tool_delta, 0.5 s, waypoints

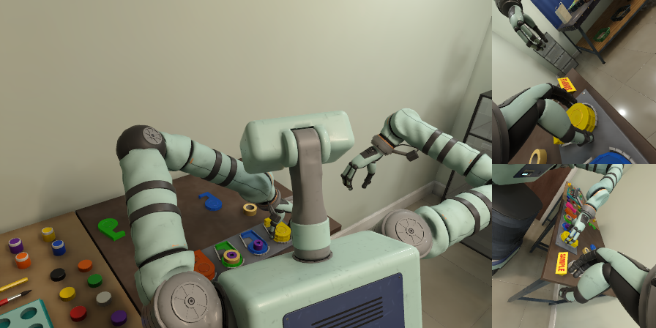R 345 567 920, 0 100 0, -98 0 -18, 30, tips 12 18 105, 18 61 105, 3 60 106. L 136 658 819, 0 100 0, -79 0 -61, 57, tips 12 -4 105, 18 -74 106, 3 -75 105. Base. Camera 689, 3 49 87, 100 -6 0

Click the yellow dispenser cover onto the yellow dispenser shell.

R500500500500500500501t500499500i500500500m501501500 L498500482500500500477t500488500i500512500m500514500
